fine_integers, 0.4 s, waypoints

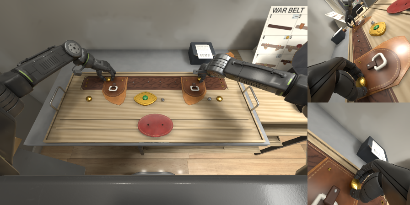R 590 -240 31, 0 0 -100, 99 -12 0, 20, tips 14 23 104, 20 56 105, 5 55 105, -8 36 47, -18 35 42. L 590 232 31, 0 0 -100, -28 96 0, 20, tips 12 -23 104, 20 -55 105, 4 -56 105, -8 -36 47, -18 -35 43. Base. Head 0 58. Camera 123 0 552, 53 0 -85, 0 -100 0
59024,-24029,3127,23473,20841,52,1976,1357,2337,10424,2019,5642,10537,535,5504,10505,-824,3553,4679,-1830,3525,4238,59018,23161,3099,4441,-31086,7,1998,1208,-2331,10381,2004,-5536,10535,441,-5643,10521,-828,-3579,4688,-1842,-3548,4276,0,0,0,-16,10113

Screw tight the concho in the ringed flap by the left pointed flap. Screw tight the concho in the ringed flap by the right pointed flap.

59103,-24021,3149,26842,16298,51,513,1361,2685,10375,1969,5392,10487,535,5351,10505,-837,3525,4716,-1799,3529,4225,59103,23114,3177,-1229,-31363,4,583,1199,-2681,10329,1953,-5378,10483,492,-5444,10520,-834,-3592,4660,-1801,-3505,4280,5,3,-3,-17,10110
